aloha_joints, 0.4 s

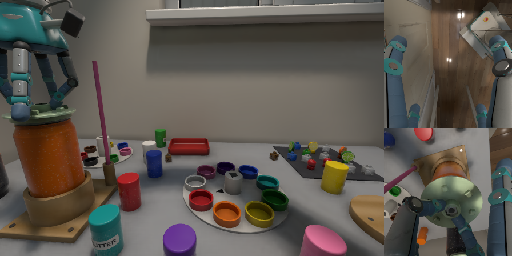R joints 103 37 -82 82 105 -85 -7, 495 -71 194, 3 3 -100, 29 96 3, 14, tips 0 -12 120, 81 0 120, 0 16 121, -81 0 120. L joints 96 71 -52 107 -64 113 -25, 386 266 341, 0 0 -100, 0 -100 0, 126, tips 0 73 123, 73 0 123, 0 -73 123, -73 0 123. Torso joints 393. Base. Head -42 16. Camera 144 -63 232, 72 -64 -27, -67 -74 0
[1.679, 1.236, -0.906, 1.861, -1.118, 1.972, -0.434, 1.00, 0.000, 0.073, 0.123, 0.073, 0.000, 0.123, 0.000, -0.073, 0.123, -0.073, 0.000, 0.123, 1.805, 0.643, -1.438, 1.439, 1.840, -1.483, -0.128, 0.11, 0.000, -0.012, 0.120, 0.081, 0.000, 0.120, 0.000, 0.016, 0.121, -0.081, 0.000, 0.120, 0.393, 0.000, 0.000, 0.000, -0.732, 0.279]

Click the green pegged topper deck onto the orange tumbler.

[1.682, 1.235, -0.905, 1.858, -1.116, 1.975, -0.434, 1.00, 0.000, 0.073, 0.123, 0.073, 0.000, 0.123, 0.000, -0.073, 0.123, -0.073, 0.000, 0.123, 1.804, 0.644, -1.433, 1.441, 1.836, -1.487, -0.125, 0.00, 0.000, 0.016, 0.099, 0.085, 0.000, 0.117, 0.000, -0.024, 0.085, -0.085, 0.000, 0.117, 0.392, 0.000, 0.000, -0.001, -0.731, 0.279]
